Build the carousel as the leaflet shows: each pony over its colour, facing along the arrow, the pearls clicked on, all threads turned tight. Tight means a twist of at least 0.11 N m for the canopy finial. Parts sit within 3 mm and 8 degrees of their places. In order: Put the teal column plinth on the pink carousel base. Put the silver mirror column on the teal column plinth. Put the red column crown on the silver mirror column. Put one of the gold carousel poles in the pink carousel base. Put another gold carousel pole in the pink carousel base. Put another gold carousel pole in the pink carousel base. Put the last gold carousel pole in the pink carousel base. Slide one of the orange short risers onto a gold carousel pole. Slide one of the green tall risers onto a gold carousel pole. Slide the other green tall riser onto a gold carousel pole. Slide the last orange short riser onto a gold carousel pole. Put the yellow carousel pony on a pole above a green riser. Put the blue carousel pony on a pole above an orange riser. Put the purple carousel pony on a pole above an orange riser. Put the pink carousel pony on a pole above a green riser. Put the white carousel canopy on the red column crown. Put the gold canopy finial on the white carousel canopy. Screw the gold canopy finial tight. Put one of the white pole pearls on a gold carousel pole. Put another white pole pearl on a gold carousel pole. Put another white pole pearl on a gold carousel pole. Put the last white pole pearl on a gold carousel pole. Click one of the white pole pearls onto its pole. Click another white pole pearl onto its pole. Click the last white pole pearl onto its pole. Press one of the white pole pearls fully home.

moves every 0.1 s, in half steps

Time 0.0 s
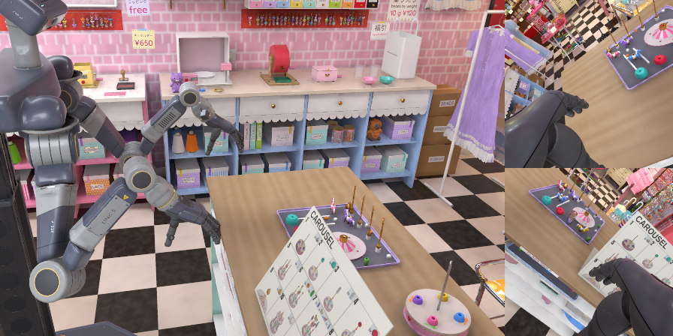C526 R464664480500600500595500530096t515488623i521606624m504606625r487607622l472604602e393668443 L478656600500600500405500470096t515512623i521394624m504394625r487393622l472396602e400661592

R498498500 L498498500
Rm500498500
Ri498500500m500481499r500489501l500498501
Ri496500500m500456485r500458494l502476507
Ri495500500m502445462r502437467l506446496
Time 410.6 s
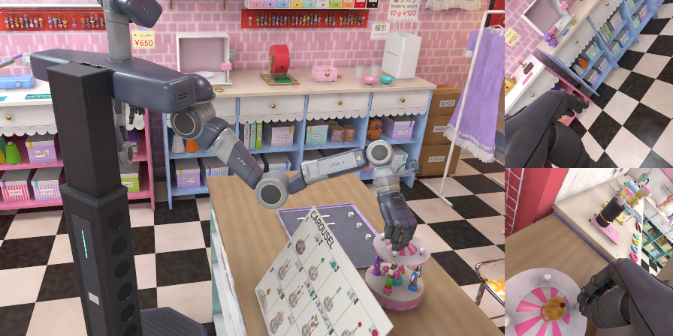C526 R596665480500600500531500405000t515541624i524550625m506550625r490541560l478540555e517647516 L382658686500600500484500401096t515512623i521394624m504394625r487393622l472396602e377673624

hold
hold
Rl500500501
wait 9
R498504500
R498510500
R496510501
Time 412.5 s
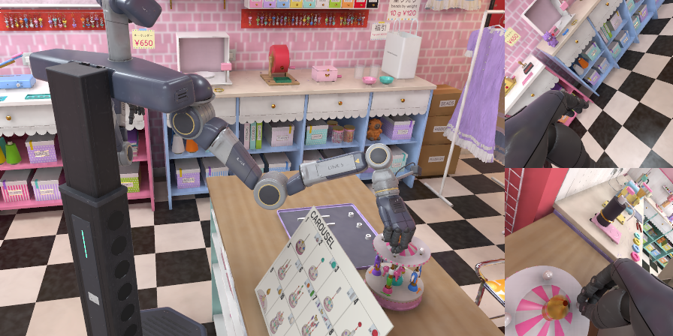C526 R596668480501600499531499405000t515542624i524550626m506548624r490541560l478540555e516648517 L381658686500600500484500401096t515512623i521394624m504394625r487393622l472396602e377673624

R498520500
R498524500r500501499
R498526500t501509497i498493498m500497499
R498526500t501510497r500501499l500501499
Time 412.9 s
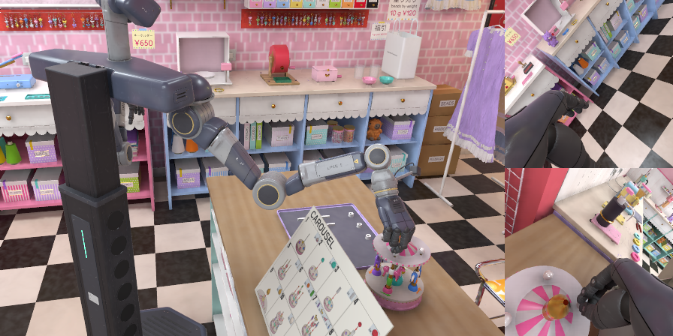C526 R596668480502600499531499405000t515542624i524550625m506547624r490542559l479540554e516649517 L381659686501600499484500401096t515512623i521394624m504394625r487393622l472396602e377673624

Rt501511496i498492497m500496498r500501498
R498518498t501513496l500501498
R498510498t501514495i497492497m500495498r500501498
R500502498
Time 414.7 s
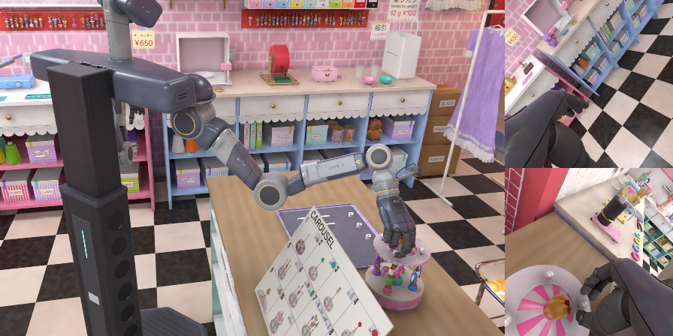C526 R596668480500600500531500405021t515529625i524565625m506566625r490540564l478540557e516649517 L382658686500600500484500401096t515512623i521394624m504394625r487393622l472396602e377673624

R496504501r500500502l501500502
R498504500
R498504498
hold
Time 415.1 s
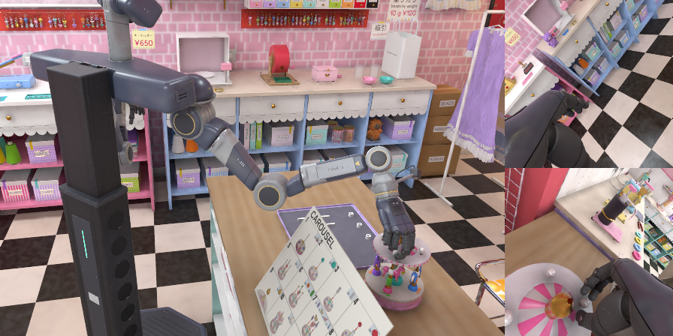C526 R596670480500600500531500405021t515529625i524565625m506564625r490540566l479539559e515649517 L382658686500600500484500401096t515512623i521394624m504394625r487393622l472396602e377673624

hold
hold
Rt500507499i500495500m500496500
hold
Rt500506500i500495500m500496500
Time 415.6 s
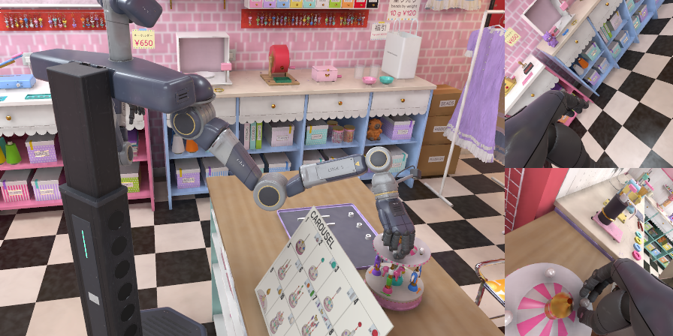C526 R596670480500600500531500405012t515535624i524561625m506561625r490540566l479539559e515649517 L382658686500600500484500401096t515512623i521394624m504394625r487393622l472396602e377673624

Rt500504500i500495500m500496500
Rt500504500i500495500m500496500
Rt500499500i500495500m500501500
Rt500503499i499499499m500499499
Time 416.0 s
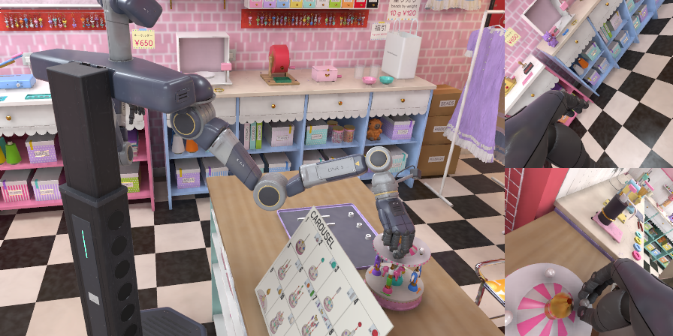C526 R596670480500600500531500405009t515534625i524557626m506560625r490540566l479539559e515649517 L382658686500600500484500401096t515512623i521394624m504394625r487393622l472396602e377673624

Rt501506498i499499499m500498499r500500498l500500498
Rt501507498r500500497
R498496500l500500497
R496494501t501505499i500497499r500500497
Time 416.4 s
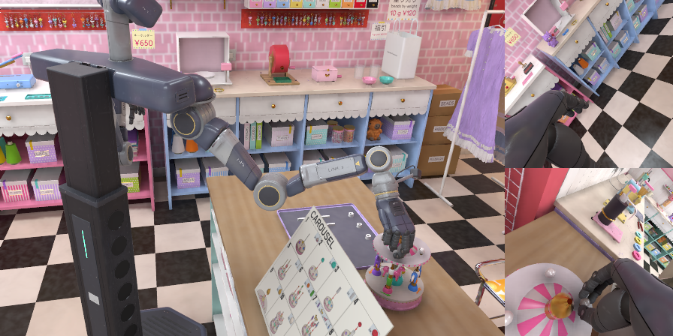C526 R596670480500600500531500405007t515537624i524558625m507559625r490540563l479540557e516649517 L382658686500600500484500401096t515512623i521394624m504394625r487393622l472396602e377673624

R496492501t501504499m500497499l500500498
Rr500501498
R498496498
hold
hold
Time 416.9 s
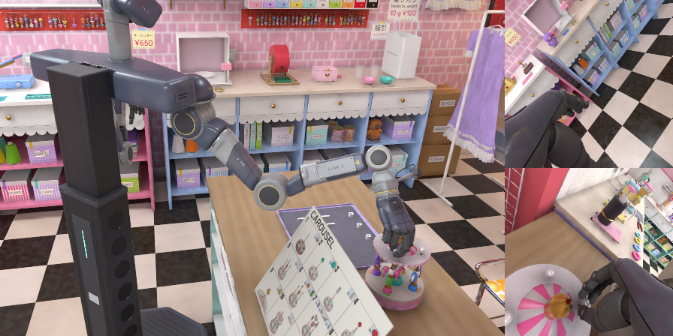C526 R596669480500600500531500405007t515536624i524557625m507559625r490541561l478540555e516649517 L382658686500600500484500401096t515512623i521394624m504394625r487393622l472396602e377673624

hold
R498498500500512500500e506490497
R498498500500520500500
R498500500500514500500
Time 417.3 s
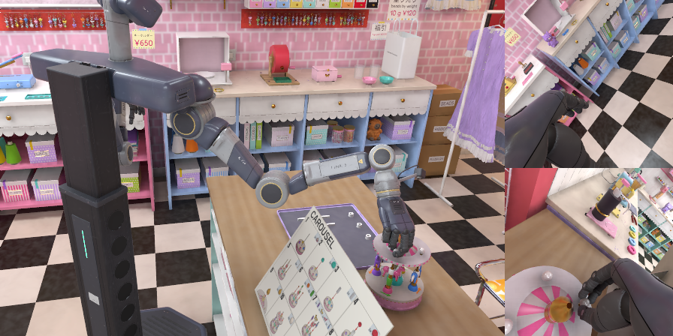C526 R596669480500600500522500402007t515536624i524557625m507559625r490541561l478540555e517647517 L382658686500600500484500401096t515512623i521394624m504394625r487393622l472396602e377673624

hold
R496502499
hold
hold
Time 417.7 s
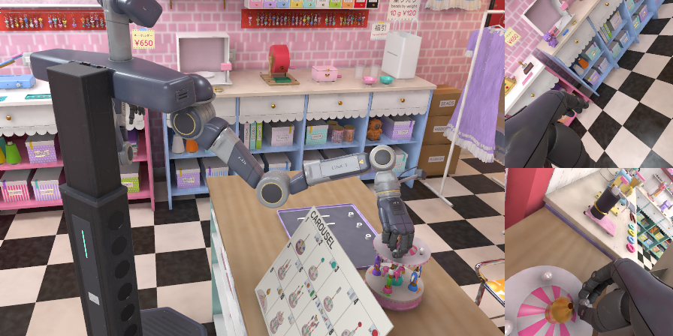C526 R595670480500600500521500402007t515536624i524557625m507559625r490541561l478540555e517647517 L382658686500600500484500401096t515512623i521394624m504394625r487393622l472396602e377673624

hold
Rt500502500i499499500m500499500
Rt499500500i500499500m500499500
R498496500t500499500i500502500m500502500
R498494500t500497500i500503500m500503500
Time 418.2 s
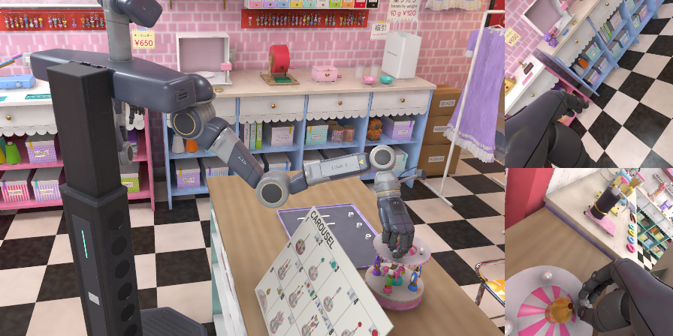C526 R596669480500600500521500402009t514535625i524558625m507559625r490541561l478540555e517647517 L382658686500600500484500401096t515512623i521394624m504394625r487393622l472396602e377673624

R498490498t501496500i500505500m500504500
R496488499t500494500i500506500m500505500r500500501l500500501
R496484499i500504500m500503500r500500502l500500502
R498482500
